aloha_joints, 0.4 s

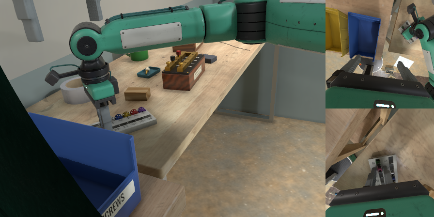R joints 86 39 -87 79 86 -90 -15, 695 -272 29, 0 -1 -100, 82 -58 0, 22. L joints 121 -1 -95 66 120 -98 68, 572 -113 315, 0 0 -100, 0 -100 0, 110. Torso joints 555. Camera 240 201 389, 46 -76 -46, -88 -47 -10
[2.106, -0.022, -1.652, 1.154, 2.096, -1.704, 1.189, 1.00, 1.497, 0.687, -1.512, 1.375, 1.503, -1.571, -0.268, 0.20, 0.555]

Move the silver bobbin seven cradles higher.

[2.106, -0.022, -1.652, 1.153, 2.096, -1.704, 1.189, 1.00, 1.514, 0.689, -1.499, 1.354, 1.520, -1.599, -0.301, 0.20, 0.555]
